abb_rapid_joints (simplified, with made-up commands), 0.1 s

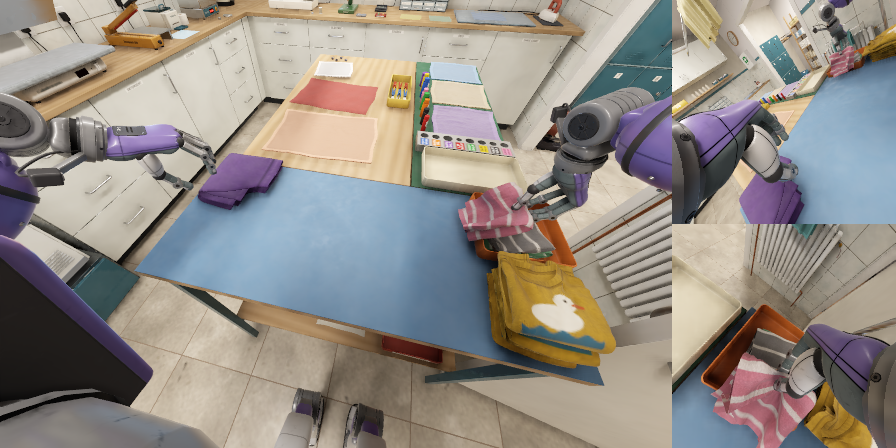R joints 109 48 -106 74 82 -83 117, 549 -339 102, 0 37 -93, 0 -93 -37, 0, tips 14 33 125, 21 47 125, 3 46 125, -13 47 121. L joints 0 62 33 111 101 -66 -39, 405 364 192, 23 -21 -95, -71 64 -31, 40, tips 15 -19 124, 21 -74 125, 4 -74 125, -13 -75 122. Torso joints 496. Base. Camera 121 16 500, 58 13 -80, 21 -98 0
T_ROB_R: MoveAbsJ [108.9,48.2,-106.0,73.8,81.6,-83.1,117.1], v10, fine, tool0;
T_ROB_R: g_MoveTo 0.0;
T_ROB_R: Set_thumb [14.4,32.7,124.5];
T_ROB_R: Set_index [21.4,46.9,124.5];
T_ROB_R: Set_middle [2.5,45.9,125.1];
T_ROB_R: Set_ring [-12.8,47.2,121.2];
T_ROB_L: MoveAbsJ [-0.1,61.7,33.0,110.6,101.3,-66.5,-38.6], v10, fine, tool0;
T_ROB_L: g_MoveTo 40.1;
T_ROB_L: Set_thumb [15.3,-19.2,123.9];
T_ROB_L: Set_index [20.8,-74.4,125.1];
T_ROB_L: Set_middle [4.4,-74.3,125.3];
T_ROB_L: Set_ring [-12.6,-74.6,121.7];
Set_torso [495.9];
Set_base [0.0,0.0,0.0];

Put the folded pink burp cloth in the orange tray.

T_ROB_R: MoveAbsJ [109.2,48.7,-108.1,72.2,82.4,-81.0,115.2], v100, fine, tool0;
T_ROB_R: Set_thumb [17.8,60.4,113.5];
T_ROB_R: Set_index [18.9,32.0,117.8];
T_ROB_R: Set_middle [4.6,39.0,121.3];
T_ROB_R: Set_ring [-12.8,47.1,121.2];
T_ROB_L: g_MoveTo 40.3;
T_ROB_L: Set_thumb [15.4,-19.1,123.9];
T_ROB_L: Set_index [20.7,-74.4,125.0];
T_ROB_L: Set_middle [4.4,-74.4,125.3];
Set_base [0.0,0.1,0.0];
